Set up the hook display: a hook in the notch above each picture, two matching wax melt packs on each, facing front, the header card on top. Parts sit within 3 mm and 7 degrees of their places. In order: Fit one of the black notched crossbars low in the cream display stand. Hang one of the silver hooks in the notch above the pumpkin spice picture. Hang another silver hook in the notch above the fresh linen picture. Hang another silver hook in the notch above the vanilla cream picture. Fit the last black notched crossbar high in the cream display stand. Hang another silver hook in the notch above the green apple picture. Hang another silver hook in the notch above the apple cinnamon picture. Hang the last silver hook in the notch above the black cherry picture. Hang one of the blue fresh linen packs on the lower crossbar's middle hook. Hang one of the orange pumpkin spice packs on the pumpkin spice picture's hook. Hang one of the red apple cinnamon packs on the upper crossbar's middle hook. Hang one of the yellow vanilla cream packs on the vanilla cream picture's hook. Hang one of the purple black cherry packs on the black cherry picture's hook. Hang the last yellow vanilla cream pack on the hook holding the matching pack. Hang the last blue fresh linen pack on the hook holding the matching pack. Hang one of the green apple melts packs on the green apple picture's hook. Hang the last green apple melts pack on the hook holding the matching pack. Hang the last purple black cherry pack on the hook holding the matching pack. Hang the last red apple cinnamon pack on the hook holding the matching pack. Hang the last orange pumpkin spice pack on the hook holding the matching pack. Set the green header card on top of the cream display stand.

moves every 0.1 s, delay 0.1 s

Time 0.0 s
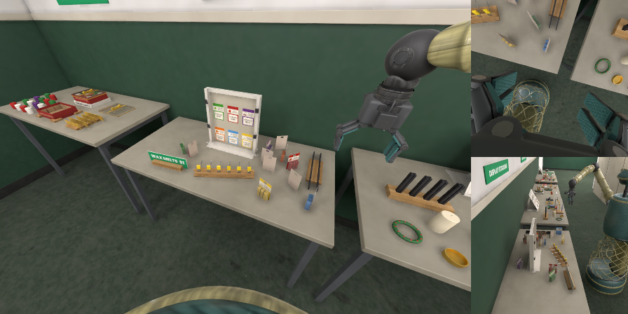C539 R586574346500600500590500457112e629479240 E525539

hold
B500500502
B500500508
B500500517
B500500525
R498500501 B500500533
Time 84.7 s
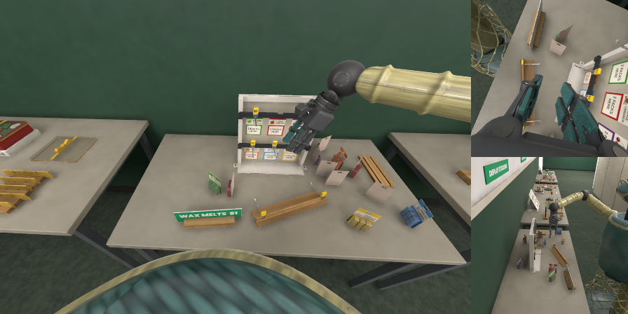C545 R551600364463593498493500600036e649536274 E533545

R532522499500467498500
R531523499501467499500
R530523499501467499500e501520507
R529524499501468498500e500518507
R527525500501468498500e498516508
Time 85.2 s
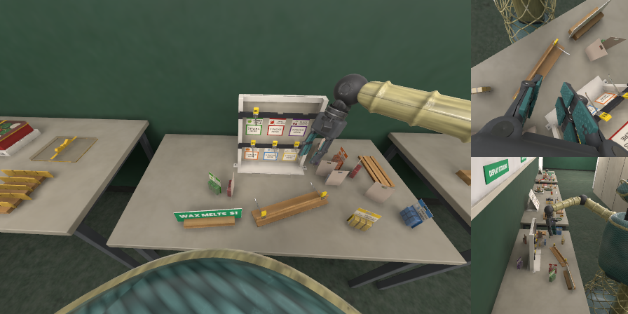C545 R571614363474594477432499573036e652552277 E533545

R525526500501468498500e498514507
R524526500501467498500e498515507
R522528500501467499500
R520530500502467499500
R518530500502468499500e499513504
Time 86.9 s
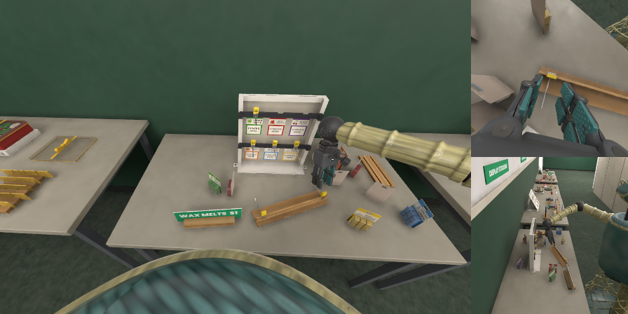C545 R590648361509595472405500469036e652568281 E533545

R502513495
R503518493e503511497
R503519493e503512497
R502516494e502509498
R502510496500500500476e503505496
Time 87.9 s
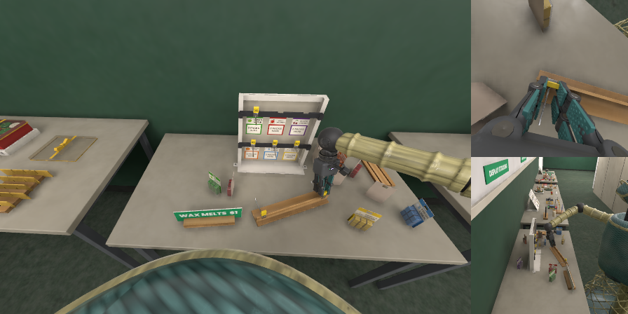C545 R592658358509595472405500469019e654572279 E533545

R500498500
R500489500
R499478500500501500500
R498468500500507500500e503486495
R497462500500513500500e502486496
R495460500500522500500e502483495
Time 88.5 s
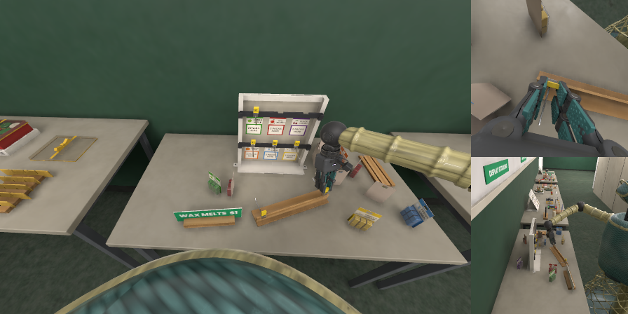C545 R592650358508596472404500473019e654568277 E533545

R492459500500529500500e503483493
R491458501500532500500e503482492
R491459501500533500500e504482490
R490460502500533500500e502481492
R488460502500532500500e502480491
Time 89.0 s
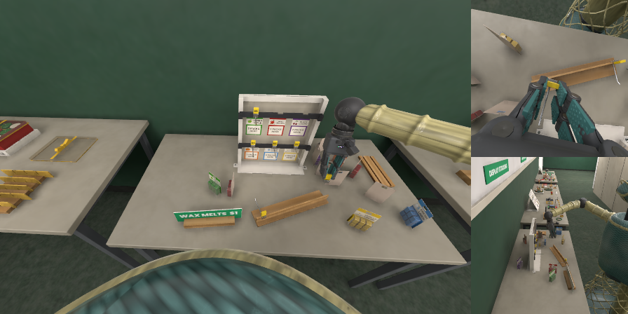C545 R587625358491596473405500532019e656556272 E533545

R486461502500532500500e501480492
R485462503500533500500e501479491
R484464503500533500500e500478491
R481466503500533500500e498477492
R478467504500533500500e496476494
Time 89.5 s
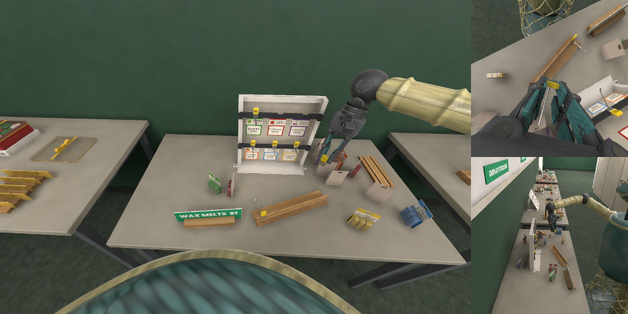C545 R580606360478596482437500578019e656547268 E533545

R476468505500533500500e495475495
R472472506500533500500e492473498
R469475507500533500500e489472500
R468479509500533500500e486471502
R468482510500532500500e483470504
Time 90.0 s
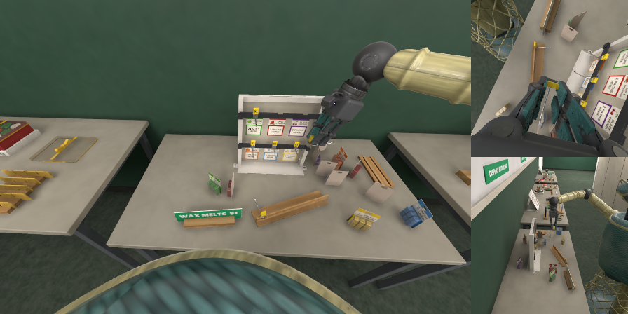C545 R566589363472596498496501600019e652532267 E533545

R471485512500532500500e480468505
R476488515501533499500e479469505
R479490517501533499500e477470507
R482493518500533500500e475470507
R486495519500533500500e472470507
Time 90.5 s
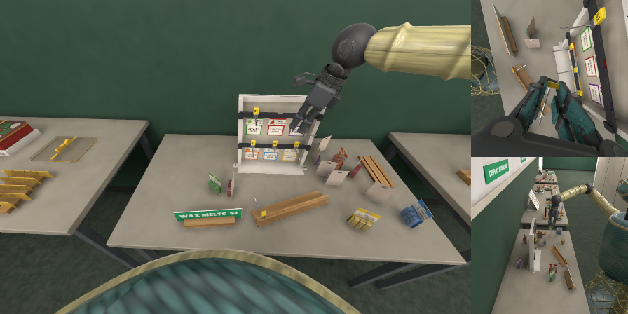C545 R551582370478596515555500583019e641515270 E533545

R489496520500533500500e470472508
R491497522500533500500e468473510
R493499523500533499500e465474512
R495500524500532499500e464477512
R497501524500530500500e466481513
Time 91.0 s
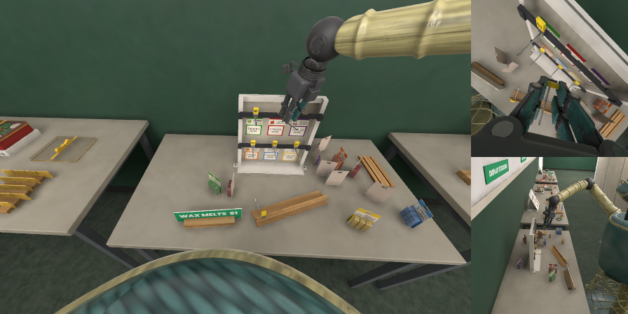C545 R545580383492597525596500528019e620497277 E533545

R499502525501524500500e471488514
R500504524501516500500e477496515
R500504520500509500500e485502513
R501502514e493504510
R501501507e498503505
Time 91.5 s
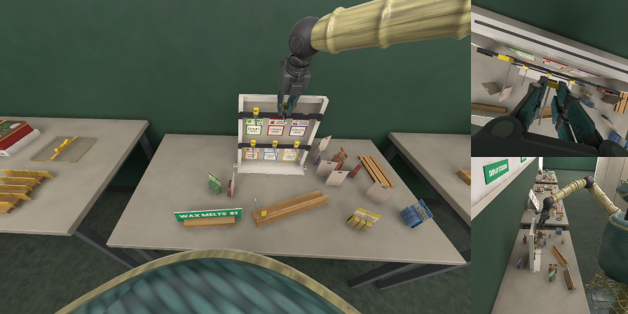C545 R544581395500597526600501496019e609495283 E533545

R500500502e500501501
hold
hold
R502503504
R503506508
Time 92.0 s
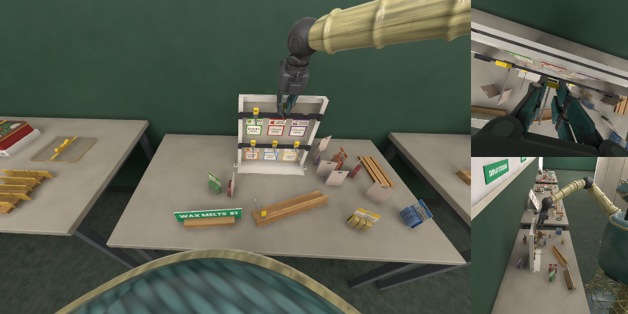C545 R545582397501597526600501495019e609496285 E533545

R502506507
R500504505
R500507502501500499500
R499512500
R496510500
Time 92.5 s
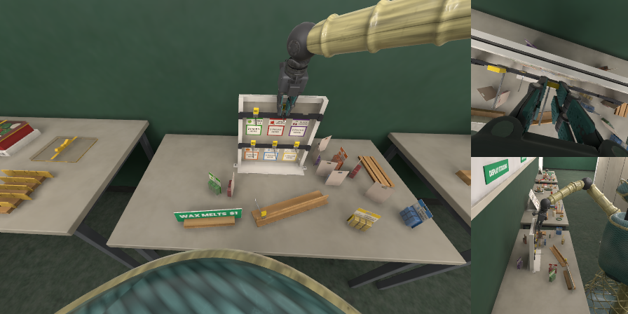C545 R545586400501596526600500495019e608498288 E533545

R494504500e499504503
R497502500e502505502
R501502500e504503500
R502502499e504502500
R502503499e502501500
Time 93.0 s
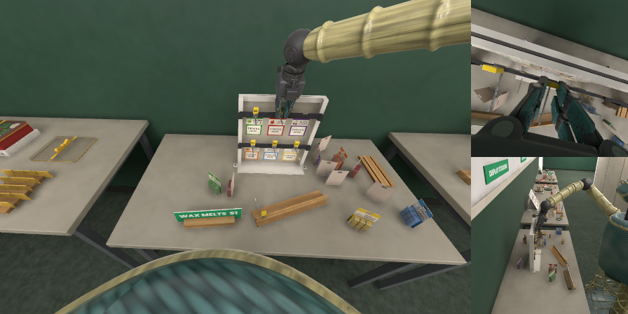C545 R545588400501596526600500495019e608499288 E533545

hold
hold
hold
R501500500
R501501500
R501501501
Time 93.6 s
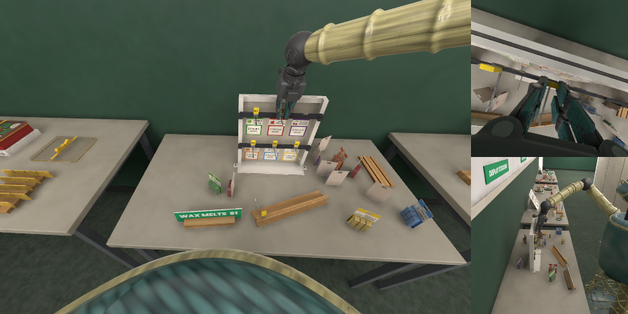C545 R545589400501596526600500495019e609499288 E533545

hold
hold
R500501500500500500511
R499501500
hold
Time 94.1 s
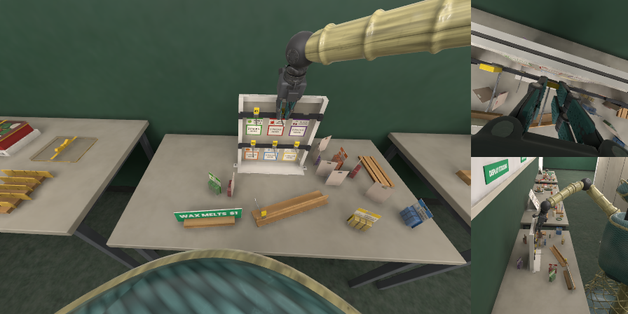C545 R545589400501596527600500495025e609499288 E533545

hold
R500498500
R500489497
R499480492
R498479481
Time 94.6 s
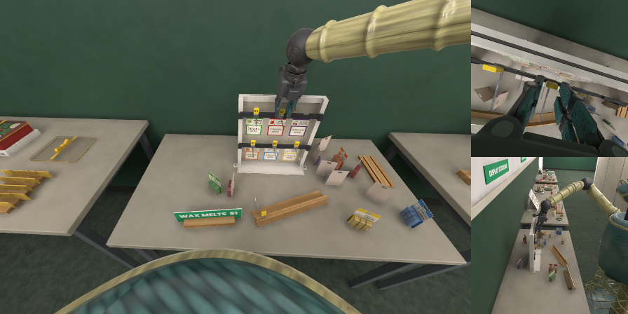C545 R545585398501596526600500495030e608497286 E533545

R498485472500497500500e512489480
R498493468500486500500e524499479
R497500467501475500506e533508480
R496503468501469501500e537516483
R495504469501467501500e537522486
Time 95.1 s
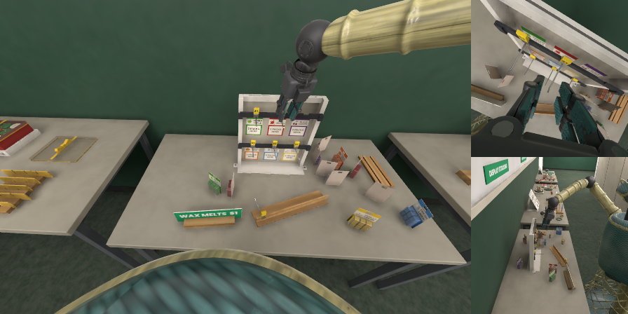C545 R544581383494596527598500522033e617495277 E533545

R494505470501466501500e536526488
R493506470501466501500e534529491
R493507470501466502500e532531493
R493509471501466502500e528532495
R491510472501466502500e524533499
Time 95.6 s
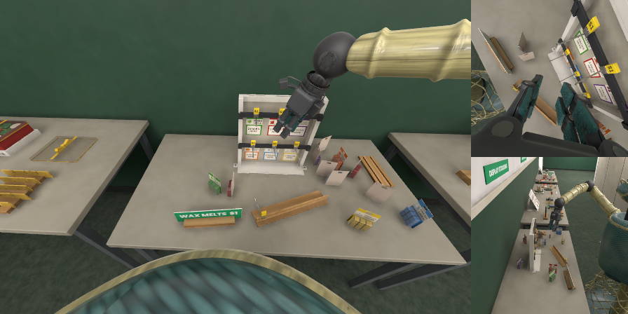C545 R540585365475595520560499580036e639512270 E533545

R490512472500466502500e520534503
R489515473500466503500e516534506
R487518473499466503500e512535510
R485522475499467502500e506533515
R483527477499467502500e501534520
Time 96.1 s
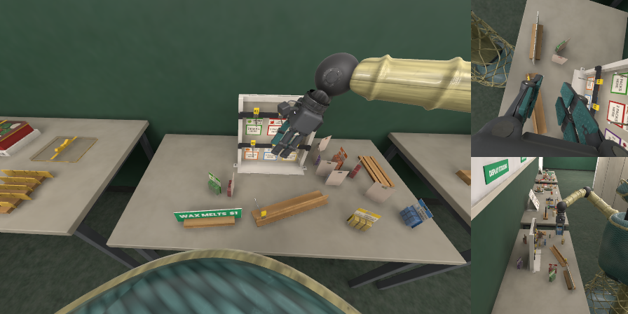C545 R533594349464593500500500600036e647530274 E533545

R482531481499467502500e497535524
R484533485499467502500e493534526
R487534488499466502500e489535528
R489534491498466502500e487534528
R491533495498467502500e483531528
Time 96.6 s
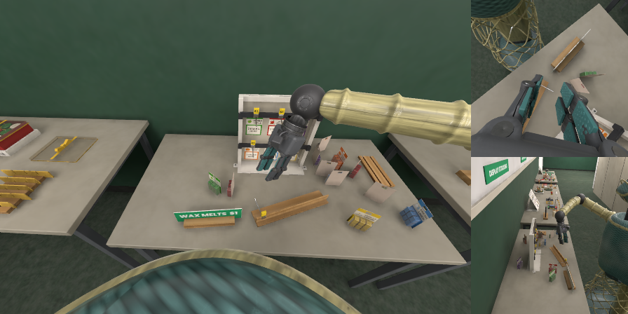C545 R526610342468592478445500583036e644545285 E533545

R494533497499467501500e482528526
R496532498499467501500e479527526
R496532500498466501500e477525526
R497532501498466501500e477522524
R499532502498467501500e478520521
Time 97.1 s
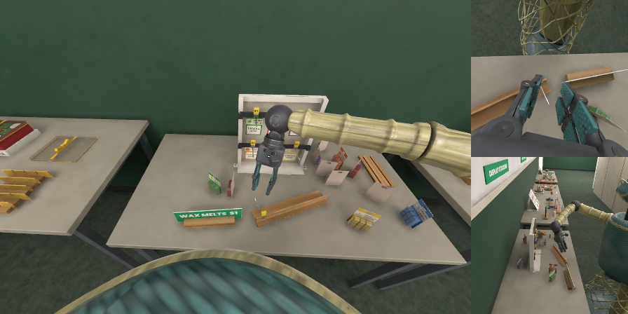C545 R523628341486590459406500533036e634561299 E533545

R500531503499467500500e477517520
R500531503499468500500e476515519
R501529503499473500500e480513515
R502526500499479499500e487512512
R502520497500487499500e493508505
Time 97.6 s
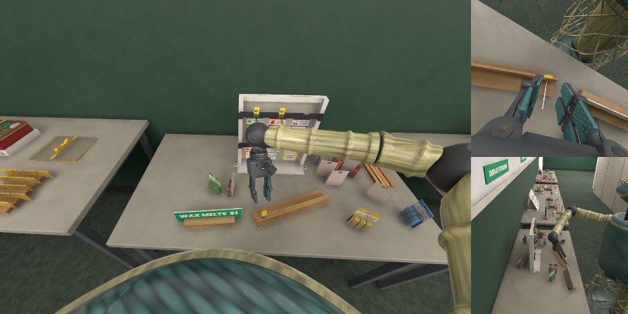C545 R524645342510589455403499477036e622571310 E533545

R502514496
R501507497
R500501499500500500500
hold
hold
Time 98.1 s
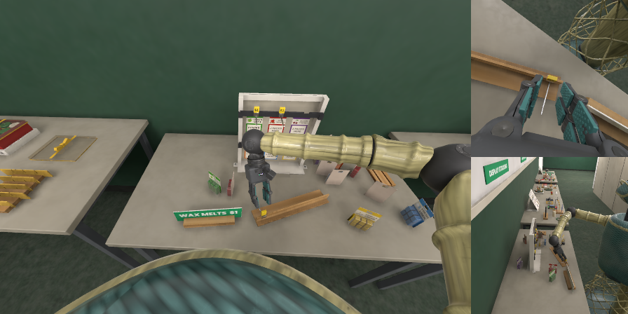C545 R524649340514589456405500469036e620573311 E533545

hold
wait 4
R500505497
R501512494
R502516493
R502517493e505511498
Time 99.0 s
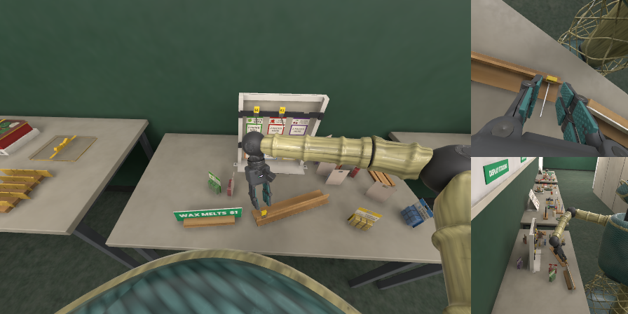C545 R524652339514589456405500469036e620574311 E533545

R502514494
R502509496501500500476
hold
R500501500500500500500
hold
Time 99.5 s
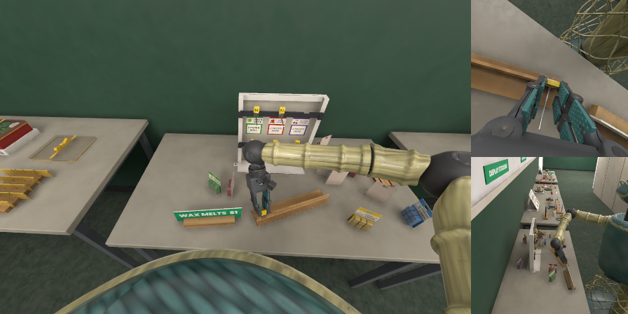C545 R525658337514589457405500469019e622577310 E533545

R499498500
R499489500
R500480499e501490499
R500475499500501500500e504488497
R500475499500503500500e504489497
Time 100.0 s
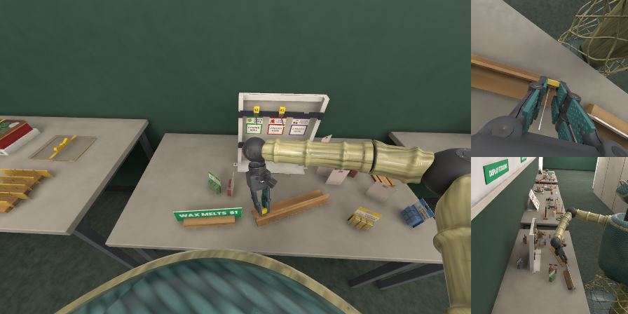C545 R525652336514589457405500469019e622573310 E533545

R501476500499511500500
R503475501500519500500
R508472504500526500500e521489483
R511467507500530500500e526487478
R514467509500532501500e527484475
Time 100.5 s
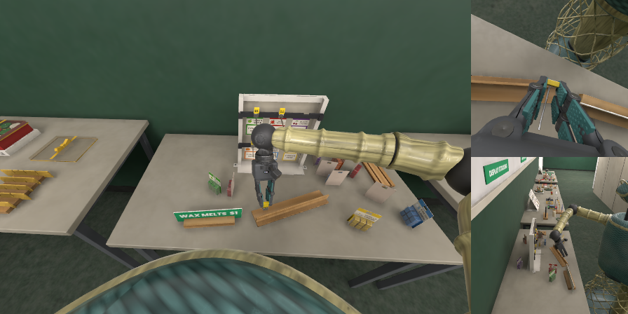C545 R527639337502589455400500496019e629568305 E533545

R515467510500533500500e529482472
R516468510500533500500e525484473
R517469512500532500500e525482471
R517469513500532500500e523482471
R518469513501532500500e522481470
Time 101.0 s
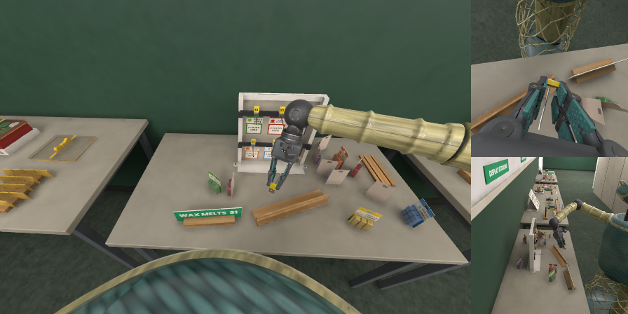C545 R536619344473589464420500560019e645555287 E533545

R519470513501532499500e520481470
R520470513500532500500
R519470514500532500500
R518471515500532500500e512476472
R518472516500532499500e509477474
